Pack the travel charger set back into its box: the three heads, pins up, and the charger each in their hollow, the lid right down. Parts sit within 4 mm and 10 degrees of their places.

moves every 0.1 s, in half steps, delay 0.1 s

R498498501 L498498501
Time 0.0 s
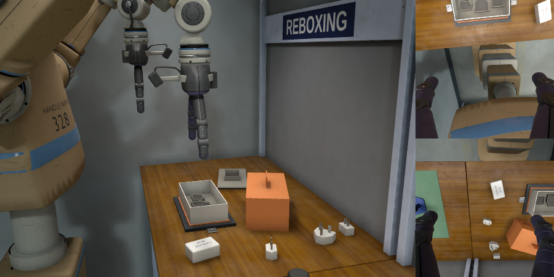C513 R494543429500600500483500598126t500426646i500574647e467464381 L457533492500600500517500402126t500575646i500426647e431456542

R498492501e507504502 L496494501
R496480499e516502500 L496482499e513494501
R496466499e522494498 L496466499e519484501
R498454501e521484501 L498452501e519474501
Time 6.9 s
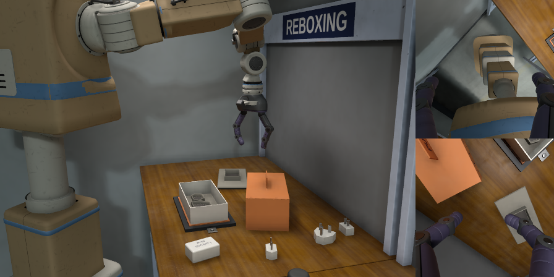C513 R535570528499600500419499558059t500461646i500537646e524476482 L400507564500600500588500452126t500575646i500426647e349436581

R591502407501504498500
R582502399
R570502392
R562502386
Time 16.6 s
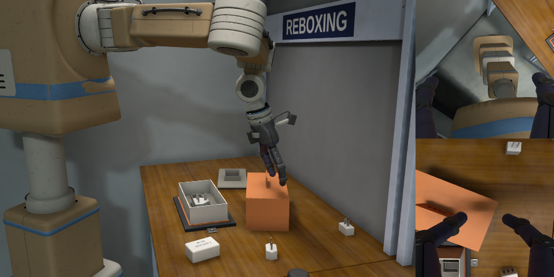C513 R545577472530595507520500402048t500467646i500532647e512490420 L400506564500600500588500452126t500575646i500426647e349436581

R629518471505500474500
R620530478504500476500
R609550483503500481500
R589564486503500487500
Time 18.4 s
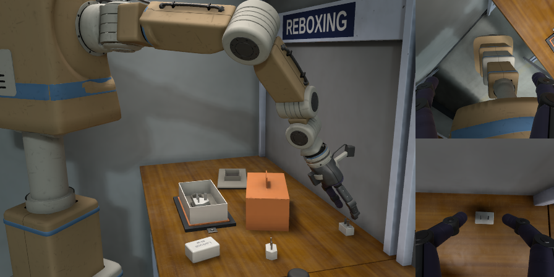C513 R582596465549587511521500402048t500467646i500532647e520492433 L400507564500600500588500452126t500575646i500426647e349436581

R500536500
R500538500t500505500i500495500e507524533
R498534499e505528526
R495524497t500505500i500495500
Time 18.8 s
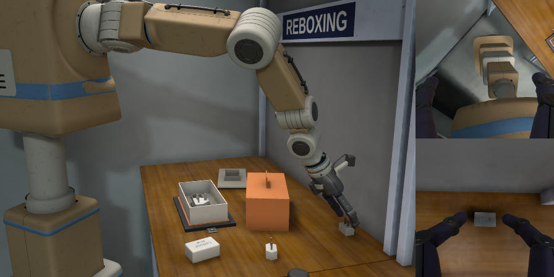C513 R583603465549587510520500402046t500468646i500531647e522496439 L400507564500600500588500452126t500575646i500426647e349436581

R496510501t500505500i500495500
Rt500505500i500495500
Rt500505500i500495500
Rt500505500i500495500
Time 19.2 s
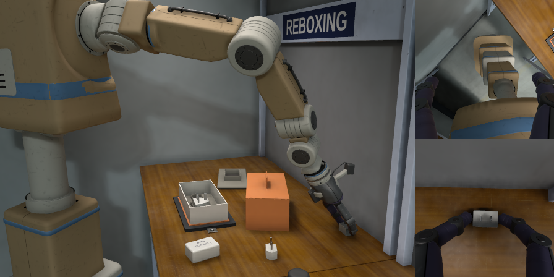C513 R583607465549587510520500402033t500475646i500525647e522498441 L400507563500600500588500452126t500575646i500426647e349436581

Rt500502499i500496499
Rt500505498i500491497
Rt500508497i500486495
hold
Rt500509497
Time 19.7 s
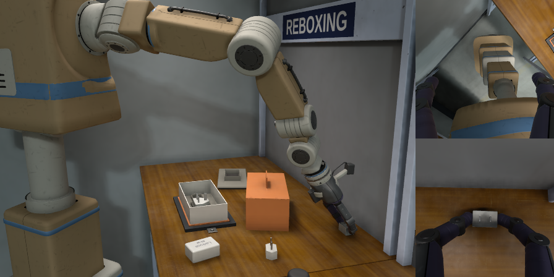C513 R583607465549587510520500402029t500477646i500523646e522498441 L400507564500600500588500452126t500575646i500426647e349436581

hold
hold
R497494497
hold
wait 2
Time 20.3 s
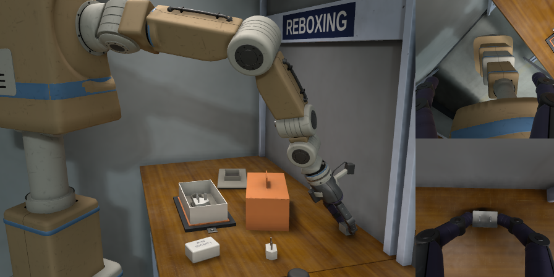C513 R583607465549587510520500402029t500477646i500523646e522498441 L400507564500600500588500452126t500575646i500426647e349436581

R489482499
R478470496
R456478491
R443496489
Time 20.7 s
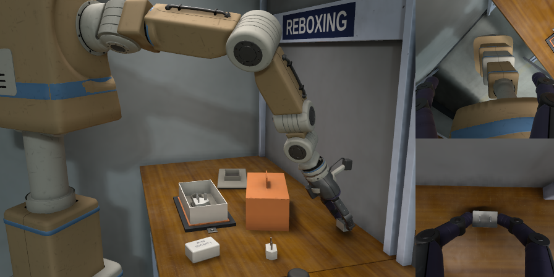C513 R580604464549586510520500402029t500477646i500523646e522496438 L400507564500600500588500452126t500575646i500426647e349436581

R454512492
R476518496
hold
R498502501
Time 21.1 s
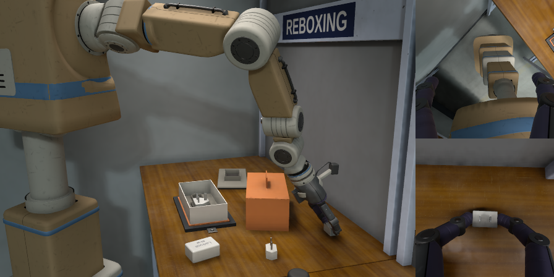C513 R573607463549587510520500402029t500477646i500523646e521495435 L400507564500600500588500452126t500575646i500426647e349436581

hold
hold
Rt500507498i500491497
Rt500502499i500497499
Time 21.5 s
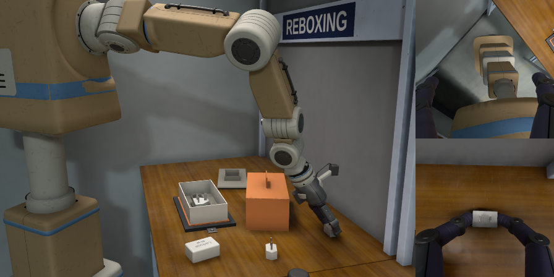C513 R573607463549587510520500402029t500477646i500523646e521495436 L400507563500600500588500452126t500575646i500426647e349436581

Rt500499500i500501500
Rt500497500i500503500
Rt500495500i500505500
Rt500491500i500508500
Rt500493500i500506500
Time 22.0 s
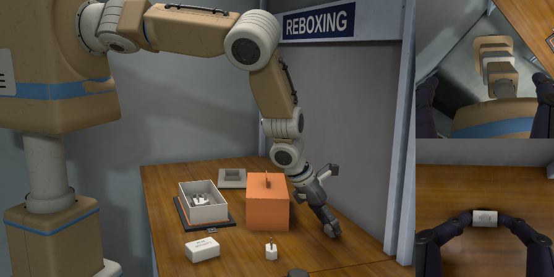C513 R573607463549587510520500402037t500473646i500527646e521495436 L400507564500600500588500452126t500575646i500426647e349436581

Rt500496500
R498492499
R498476499
R498460501500504500500t500504500i500495500
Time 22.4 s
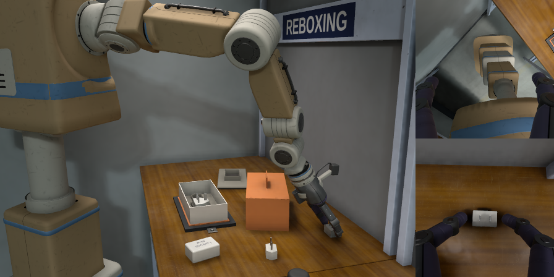C513 R573606463549587510520500402048t500467646i500532646e521495436 L400507564500600500588500452126t500575646i500426647e349436581

R498452501500520506500
R498456501499540513500t500504500
R499468502499558521500t500503500i500496500
R501480504501570525500t500499500i500500501
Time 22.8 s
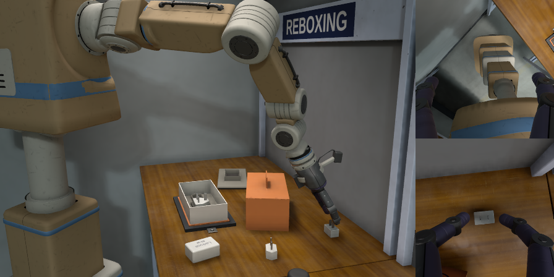C513 R573598463545589501502501400039t500471646i500527646e520492432 L400506563500600500588500452126t500575646i500426647e349436581

R501486504505576526500t500503499i500495499
R501488502506576523500t500500501i500501500
R500488500510578522500t500501501
R500488500514576521500
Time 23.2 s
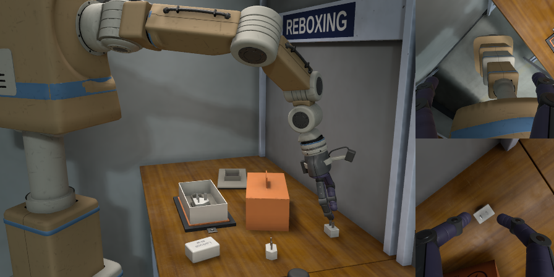C513 R573596463524596487450500413036t500473646i500525646e523494442 L401507564500600500588500452126t500575646i500426647e349436581

R499488498515572519500
R501488498516570514500
R499490498518566512500
R499490498517560510500
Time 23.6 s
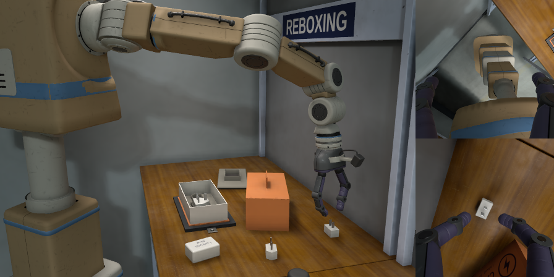C513 R573595463506599491413500450037t500473646i500527646e525497452 L400507564500600500588500452126t500575646i500426647e349436581

R499494498516548506500e500506516
R497498497511534501500
R495498497506518500500
hold
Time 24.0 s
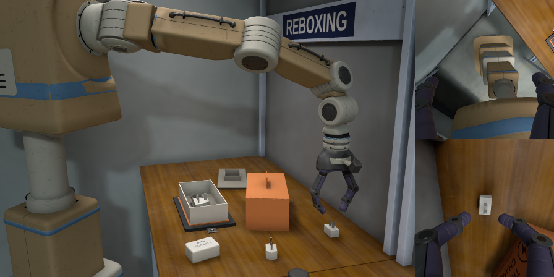C513 R574594463500600500402500480037t500473646i500527646e525498454 L400507564500600500588500452126t500575646i500426647e349436581

R496496499500500500500
hold
hold
hold
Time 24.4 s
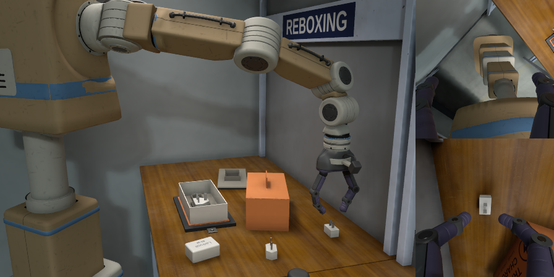C513 R574595463500600500402500480037t500473646i500527646e525498454 L400507564500600500588500452126t500575646i500426647e349436581

hold
R494496500
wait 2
R493496498
hold
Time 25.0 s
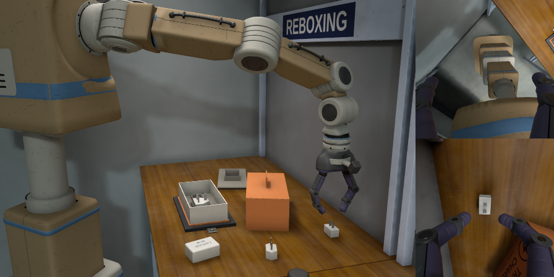C513 R574595463500600500402500480037t500473646i500527646e525498454 L400507564500600500588500452126t500575646i500426647e349436581

hold
R496512499
R496526499
R495536497
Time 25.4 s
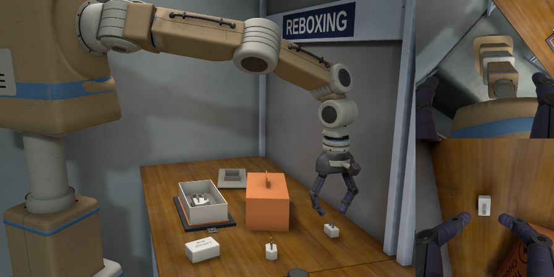C513 R573597463500600500402500480037t500473646i500527646e525499454 L400506563500600500588500452126t500575646i500426647e349436581

R494538500t500506499i500495500
R494534500
R496524499t500506500
R495510497t500504500i500495500
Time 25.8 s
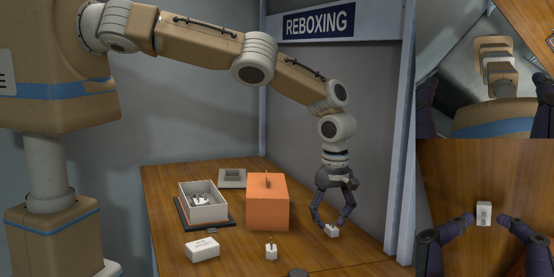C513 R573605463500600500402500480029t500478646i500523646e524505459 L400507564500600500588500452126t500575646i500426647e349436581

Rt500504500i500496500
Rt500505500i500495500
Rt500505500i500495500
Rt500502500i500499500
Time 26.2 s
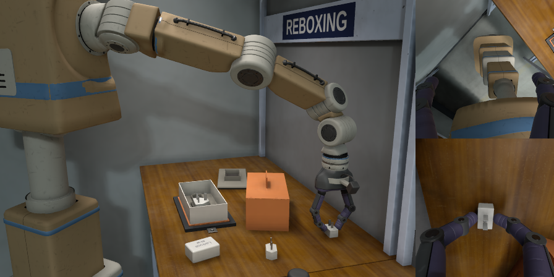C513 R573606463500600500402500480020t500483646i500519647e524507460 L400506563500600500588500452126t500575646i500426647e349436581

Rt500502499i500495499
Rt500505497i500490496
Rt500508497i500486495
R494492500t500508497i500488495
R494474500t500509497i500488496
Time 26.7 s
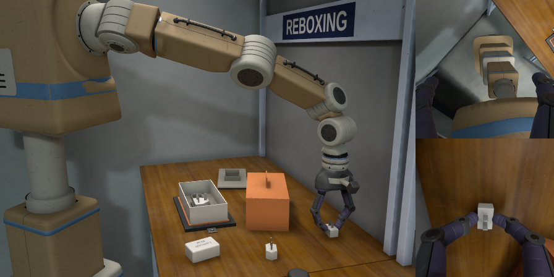C513 R573606463500600500402500480017t500483646i500517646e524507460 L400507564500600500588500452126t500575646i500426647e349436581

R492452500
R482420503
R469398506
R442392514500498500500
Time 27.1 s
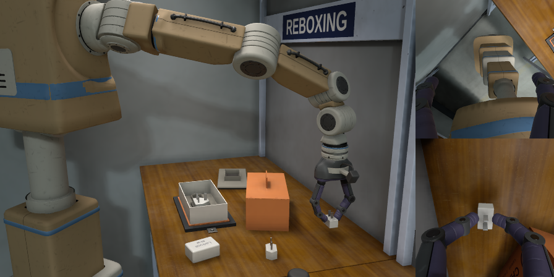C513 R572597463500600500402500480017t500484646i500517646e525499452 L400507564500600500588500452126t500575646i500426647e349436581

R417404523
R396430530
R381456535
R371482537501498504500
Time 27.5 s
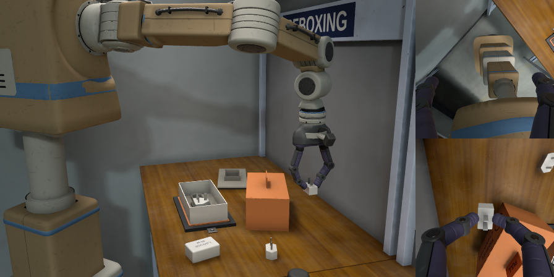C513 R558579468502600500402501480017t500484646i500518646e521488434 L400506563500600500588500452126t500575646i500426647e349436581

R371500537501498504500
R369512538
R369518538
R371522537499498504500
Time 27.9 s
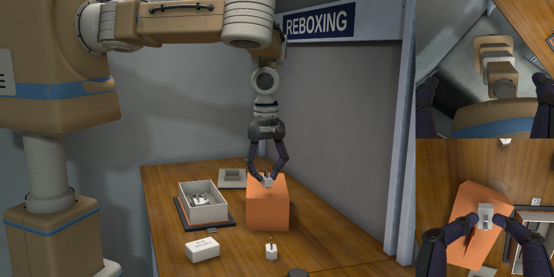C513 R532578476502600500402502479017t500484646i500518646e518487429 L400507564500600500588500452126t500575646i500426647e349436581

R371526537
R379532535
R396538528501500502500e525532578
R428550518
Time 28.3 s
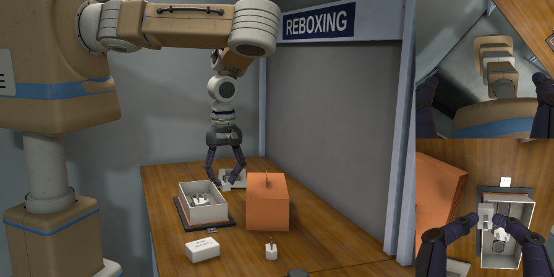C513 R507584483501600500403501478017t500484646i500518646e523491439 L400507564500600500588500452126t500575646i500426647e349436581

R465556508
R485556500
R496544499
R498524499
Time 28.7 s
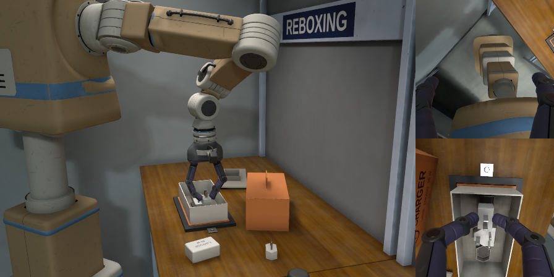C513 R497595486500600499403500478017t500484646i500518646e525498449 L400507564500600500588500452126t500575646i500426647e349436581

R496506499
R496498499
hold
hold
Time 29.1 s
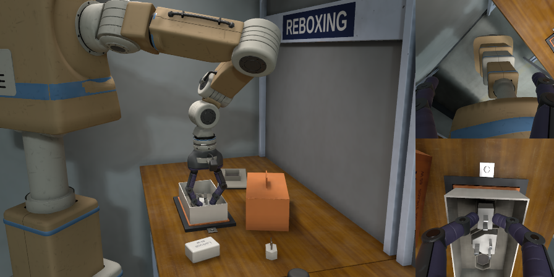C513 R497599486500600500403500478017t500484646i500518646e525499450 L400507564500600500588500452126t500575646i500426647e349436581

hold
R500496500
hold
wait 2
R496500499
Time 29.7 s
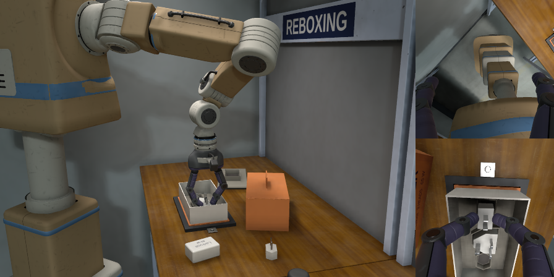C513 R497599486500600500403500478017t500484646i500518646e525499450 L400507564500600500588500452126t500575646i500426647e349436581

R496504499
R498508499
R498510501
R498510501
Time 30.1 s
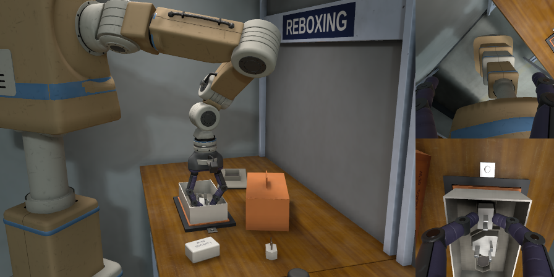C513 R497600486500600500403500478017t500484646i500518646e525500450 L400507564500600500588500452126t500575646i500426647e349436581

R498508499
R498506499
hold
hold
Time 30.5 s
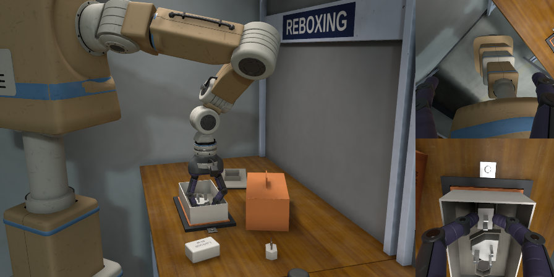C513 R497603486500600500403500478017t500484646i500518646e524501451 L400507564500600500588500452126t500575646i500426647e349436581

hold
Rt500504499i500493498
Rt500499500i500499500
Rt500498500i500502500
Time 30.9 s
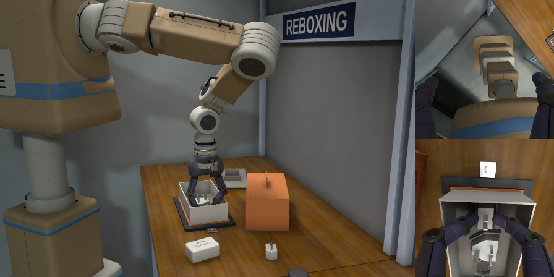C513 R497603486500600500403500478018t500483646i500518646e524501451 L400507564500600500588500452126t500575646i500426647e349436581

Rt500497500i500504500
hold
Rt500498500
Rt500498500
Rt500498500
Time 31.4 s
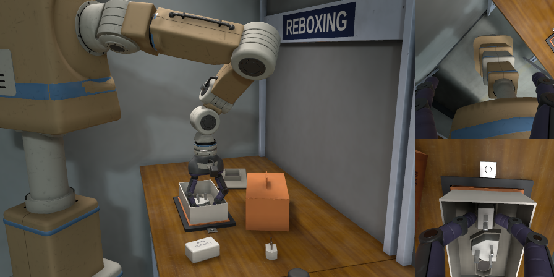C513 R497603486500600500403500478025t500480646i500522647e524501451 L400507564500600500588500452126t500575646i500426647e349436581

R496486499
R496464499
R501442496t500493500i500506500
R505428488
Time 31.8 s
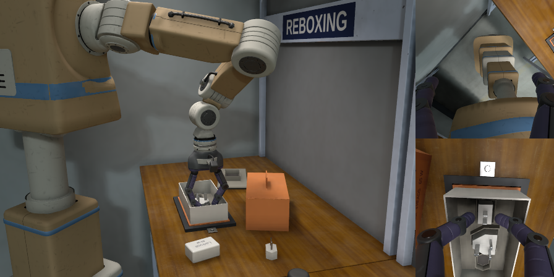C513 R497598486500600500403500478027t500478646i500522647e525500450 L400507564500600500588500452126t500575646i500426647e349436581

R520432468500504500500
R543448438500512500500
R565468412500518500500
R575488401500522500500
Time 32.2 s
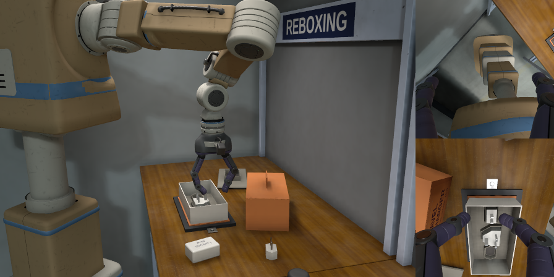C513 R504586477500600501401500483039t500472646i500528647e522491436 L400507564500600500588500452126t500575646i500426647e349436581

R581500393500524500500e439464405
R579508395499526498500e449478433
R576516400499524498500e461486455
R575524401499520498500e474494472
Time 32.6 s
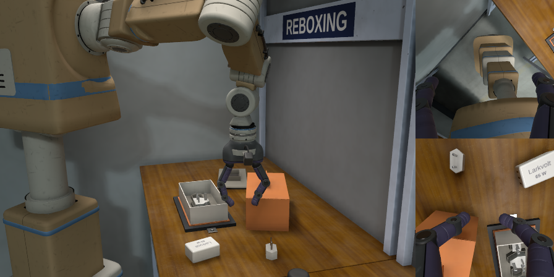C513 R521587456500600500400500501039t500471646i500528647e510484417 L400506563500600500588500452126t500575646i500426647e349436581

R558528418499514498500
R538530448499508498500
R517524472
hold
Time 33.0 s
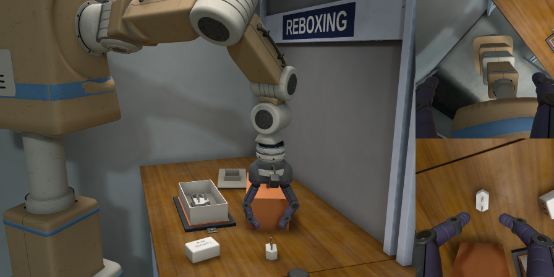C513 R532594441500600500400499509039t500471646i500528647e507483413 L400506563500600500588500452126t500575646i500426647e349436581

hold
hold
R498498499
hold
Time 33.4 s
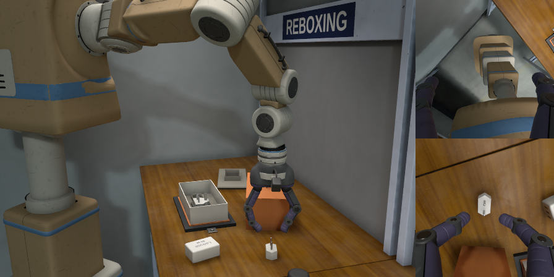C513 R533595441500600500400500509039t500471646i500528647e507483414 L400507564500600500588500452126t500575646i500426647e349436581

hold
hold
R496496501
hold
R496496501
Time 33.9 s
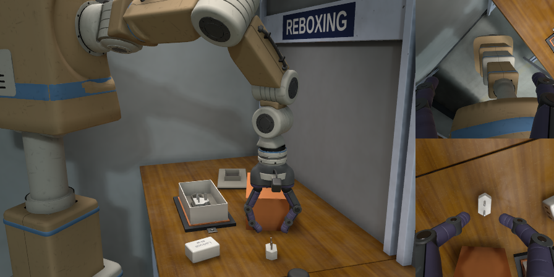C513 R533595441500600500400500509039t500471646i500528647e507484414 L400507564500600500588500452126t500575646i500426647e349436581

hold
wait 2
R498512499
R498528499
R498538499
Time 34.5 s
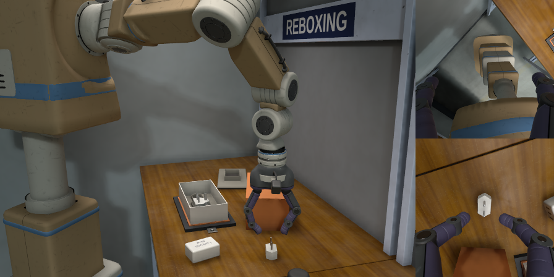C513 R533597441500600500400500509039t500471646i500528647e508484414 L400507563500600500588500452126t500575646i500426647e349436581

R498540499t500505500i500495500
R498532499
R498522499t500505500i500495500
R498510499t500505500i500495500
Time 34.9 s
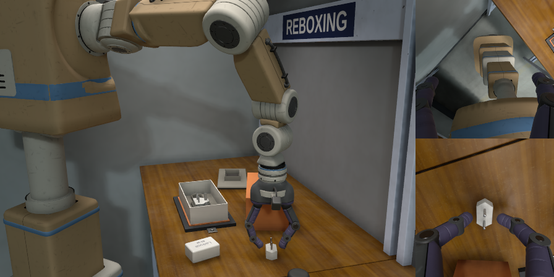C513 R533605441500600500400500509031t500476646i500524647e512487419 L400507564500600500588500452126t500575646i500426647e349436581

R498502499t500505500i500495500
Rt500505500i500495500
Rt500505500i500495500
Rt500501500i500499500
Rt500503499i500494498
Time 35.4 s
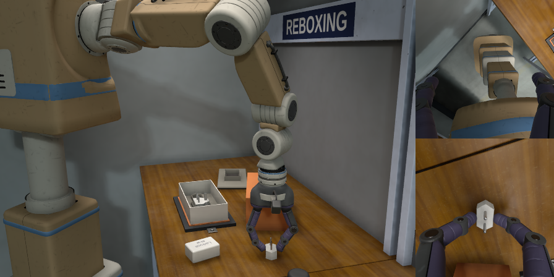C513 R533606441500600500400500509021t500481646i500519647e513488420 L400507564500600500588500452126t500575646i500426647e349436581

Rt500506497i500489496
Rt500509497i500486495
R496494499t500508497i500487495
R494476502t500509497i500487495
R491456506
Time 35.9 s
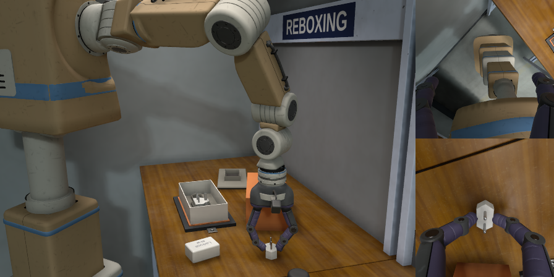C513 R533606441500600500400500509019t500482646i500518646e513488420 L400507564500600500588500452126t500575646i500426647e349436581

R472440526500498500500
R451434547500494500500
R432440570500490500500e491496490
R420454586501488502500e512510513
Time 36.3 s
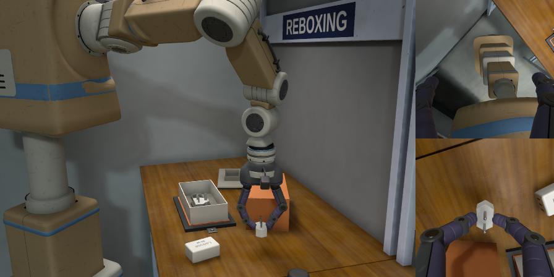C513 R526594447501600500400501507019t500482646i500518646e508484415 L400506563500600500588500452126t500575646i500426647e349436581

R417470597501486502500e534518541
R420480601500484500500
R425488604500484500500
R431490610501484502500
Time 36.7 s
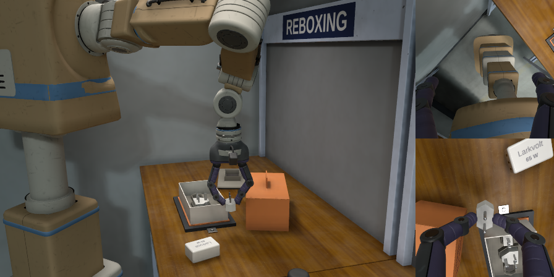C513 R510588468501600500400501496019t500482646i500518646e514487422 L400507564500600500588500452126t500575646i500426647e349436581

R437492617501484502500
R443494619500484500500e545534658
R452496619500486500500
R460498619501488502500e506512652
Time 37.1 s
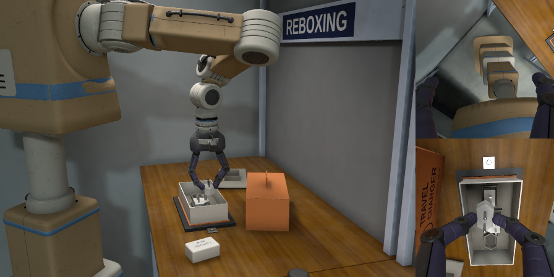C513 R498587492501600500401501484019t500482646i500518646e525495450 L400507564500600500588500452126t500575646i500426647e349436581

R465502607501492502500e494502630
R472506588
R482522557
R490540525
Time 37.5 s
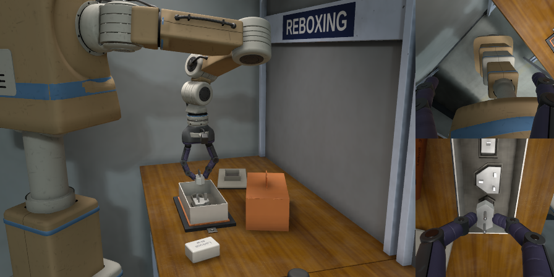C513 R492589514500600500402500480019t500482646i500518646e525496478 L400506564500600500588500452126t500575646i500426647e349436581

R496546507
R498542501
R498524499
hold
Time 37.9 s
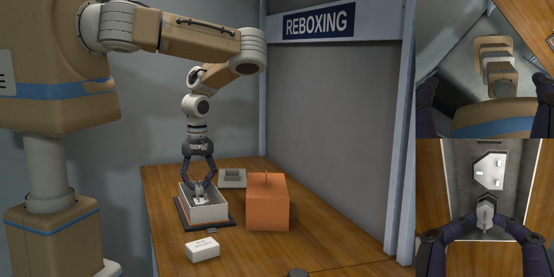C513 R491599515500600500402500480019t500482646i500518646e523502482 L400506563500600500588500452126t500575646i500426647e349436581

hold
R498496499
hold
R495498497499498498500
R491498498499496498500
